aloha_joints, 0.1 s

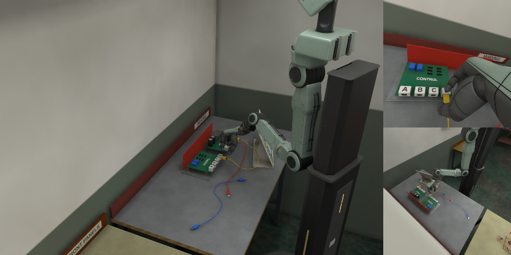R joints 14 -11 116 23 -72 -8, 496 13 113, 0 30 -95, 100 -1 0, 17, tips 20 31 149, 20 82 150, 8 52 90, -13 48 79. Torso joints 765. Base. Camera -716 1316 1221, 67 -57 -48, -66 -75 -1
[0.244, -0.185, 2.024, 0.401, -1.256, -0.136, 0.15, 0.020, 0.031, 0.149, 0.020, 0.082, 0.150, 0.008, 0.052, 0.090, -0.013, 0.048, 0.079, 0.765, 0.000, 0.000, 0.000]

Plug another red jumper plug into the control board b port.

[0.238, -0.177, 2.016, 0.482, -1.316, -0.262, 0.15, 0.020, 0.030, 0.148, 0.020, 0.081, 0.149, 0.008, 0.052, 0.090, -0.013, 0.048, 0.079, 0.765, 0.000, 0.000, 0.000]
